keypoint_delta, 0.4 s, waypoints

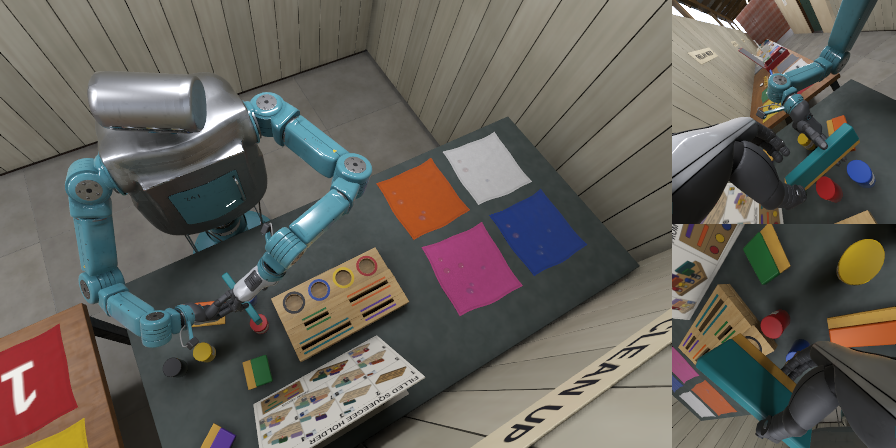R -221 1046 254, 78 0 62, 0 100 0, 68, tips 15 5 125, 21 88 126, 4 88 125. L -157 942 232, 0 100 0, 78 0 63, 47, tips 15 -16 125, 21 -78 126, 4 -78 125. Base. Camera 2016, 5 91 42, 100 -6 0

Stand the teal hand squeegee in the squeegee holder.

R500500500500514500500485500t501528498i500481499m500490499 L480548488492502495500499499t500500500i500500500m500500500 B500500500
